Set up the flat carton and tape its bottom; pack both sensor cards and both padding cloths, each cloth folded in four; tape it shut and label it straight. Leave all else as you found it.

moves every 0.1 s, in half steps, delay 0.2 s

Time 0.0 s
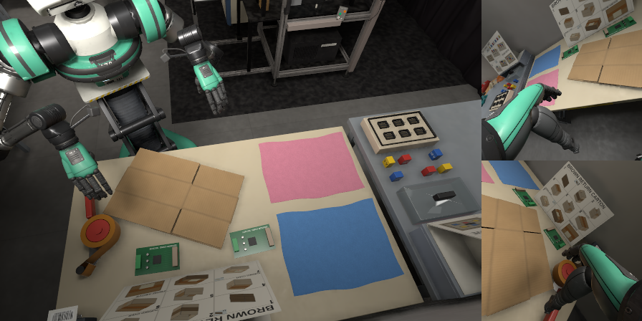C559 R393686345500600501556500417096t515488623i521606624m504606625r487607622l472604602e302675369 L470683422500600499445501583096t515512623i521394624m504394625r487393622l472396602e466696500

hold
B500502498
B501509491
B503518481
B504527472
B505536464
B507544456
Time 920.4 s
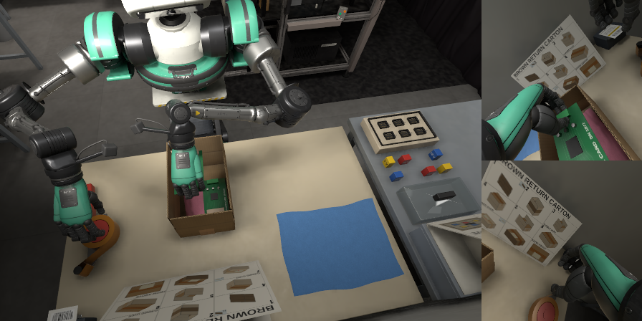C559 R413663303500600500518500402039t515520624i521574626m504574625r488574622l472576609e345642377 L461671330501600500491500600011t514466625i520440625m504440625r488441621l473443609e535649383

hold
Le506488500
Re499494502 Le511462499
L500498500e516442500
Le514434502
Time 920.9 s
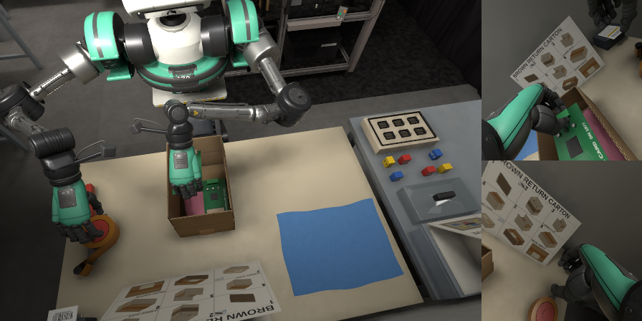C559 R413663303500600500518500402039t515520624i521574626m504574625r488574622l472576609e345642377 L460671330500600500491500600011t514466625i520440625m504440625r488441621l473443609e535647382

Le511436502
Le507436504
hold
hold
hold
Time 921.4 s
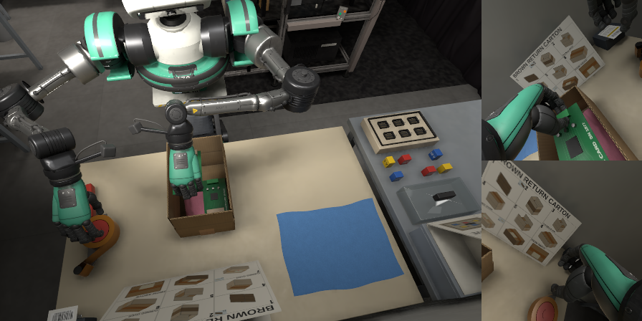C559 R413663303500600500517500402039t515520624i521574626m504574625r488574622l472576609e345642378 L460671330501600500491500600011t514466625i520441625m504440625r488441621l473443609e538632383

hold
L500512500500498500500e500500500
L500528500t502477491m501504498r500502499e500504500
L499546502
L499556502500498500500
L498560499
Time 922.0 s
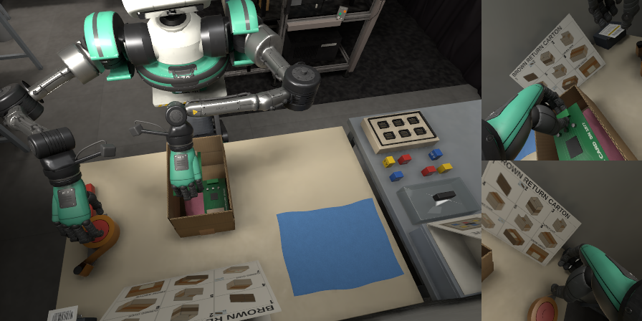C559 R413663303500600500518500402039t515520624i521574626m504574625r488574622l472576609e345642378 L460673330501600500490500600011t514466625i520440625m504440625r488441621l473443609e539630383

L497562497499498502500
L496562499499498502500
L497562500
L496560499e491522498
L496562499500498500500e490520496
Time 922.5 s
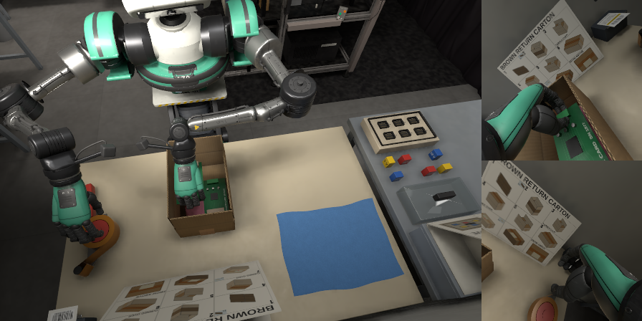C559 R413663303500600500518500402039t515520624i521574626m504574625r488574622l472576609e345642378 L459689330500600500488500599011t515466624i520440625m504440625r487441621l473443609e538638383

L494560498
L493560496
L493554496
L494548498
L496534499
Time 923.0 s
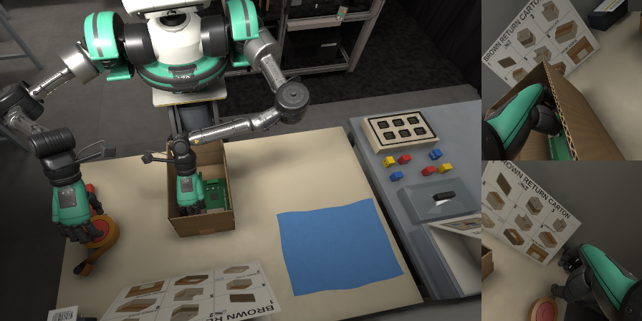C559 R413663303500600500517500402039t515520624i521574626m504574625r488574622l472576609e345642378 L458705329500600500487500599011t515466624i520440625m504440625r487441621l473443609e535645382

L497524500
L499512502
hold
hold
hold
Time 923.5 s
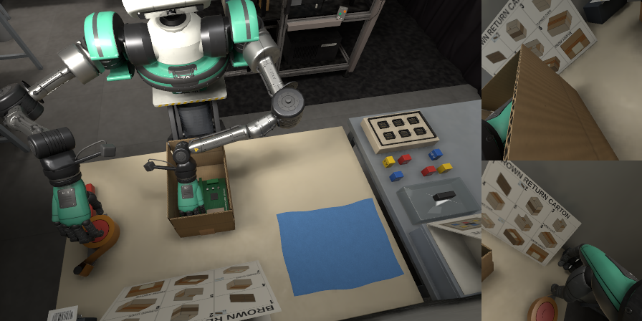C559 R413663303500600500518500402039t515520624i521574626m504574625r488574622l472576609e345642378 L457714329500600500487500599011t515466624i520440625m504440625r487441621l473443609e533649382

L500502500
L498504499
L498506499500502500500
L497508500
L499510502
L499510502498500499500
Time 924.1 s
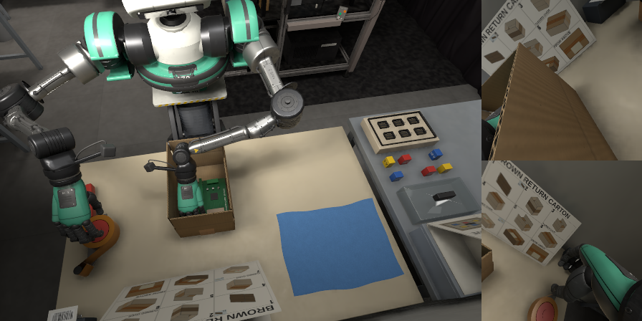C559 R413663303500600500518500402039t515520624i521574626m504574625r488574622l472576609e345642378 L456715328500600500488500599011t515466624i520440625m504440625r487441621l473443609e533650382

L500508500e497496497
L500508500
L500508500
L499508502
L500504500
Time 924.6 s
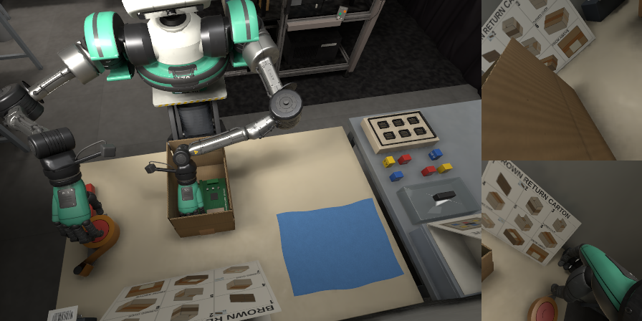C559 R413663303500600500517500402039t515520624i521574626m504574625r488574622l472576609e345642377 L456718328501600499488501599011t515466624i520440625m504440625r487441621l473443609e532650382

L500502500
hold
hold
hold
hold
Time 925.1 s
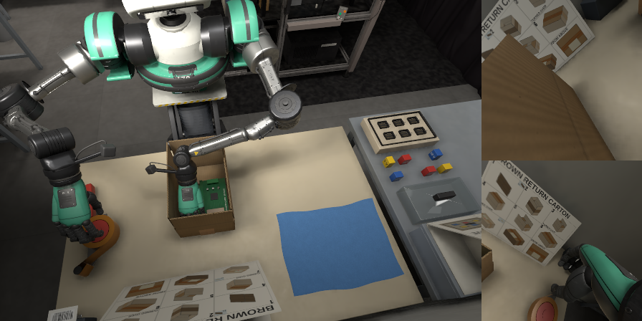C559 R413663303500600500518500402039t515520624i521574626m504574625r488574622l472576609e345642377 L456719329500600499488501599011t515466624i520440625m504440625r487441621l473443609e532651382

L500500500t501488497i500507498m500502500r500501500
Lt500499500i500501500m500501500r500501500
Lt500501500i500499500m500499500r500499500l500499500
Lt500501500i500498500m500498500r500498500l500498500
Lt500501500i500498500m500497500r500497500l500497500
Lt500502500i500497500m500497500r500496500l500496500
Lt500505500i500496500m500496500r500496500l500492500
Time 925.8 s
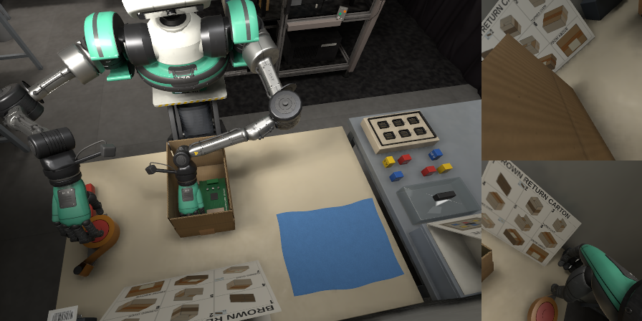C559 R413663303500600500518500402039t515520624i521574626m504574625r488574622l472576609e345642377 L456719329500600499488501599015t515468625i520438626m504438625r487439621l473442609e532651382

Lt500504499i500497500l500492500
Lt500502499r500498500
Li501500500
hold
hold
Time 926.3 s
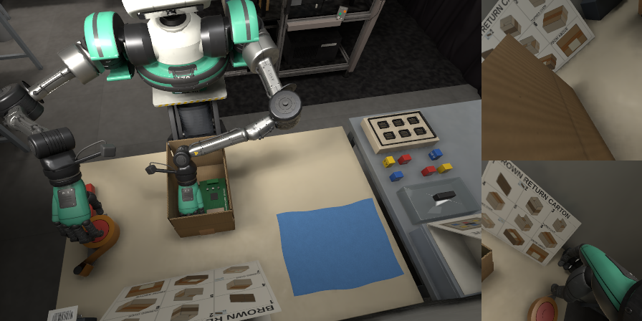C559 R413663303500600500518500402039t515520624i521574626m504574625r488574622l472576609e345642377 L456719328500600499488501599023t515472624i521434626m504434625r487434621l473432609e532651382

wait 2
L500482500
L500464500
L502444501
L502434504
L503424505e511462499
L503424508e511460499
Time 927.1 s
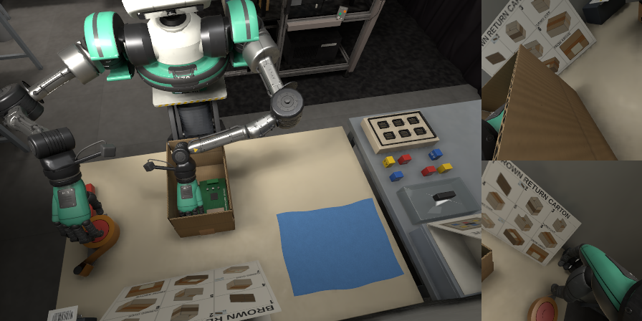C559 R413663303500600500518500402039t515520624i521574626m504574625r488574622l472576609e345642377 L456713329500600499488501599023t515472624i521434626m504434625r487434621l473432609e533649382

L506424508e514462502
L509426508e513466503
R502500501 L510424506e515464505
R504500501 L515420505e512464505
R509500502 L517416502e515464507
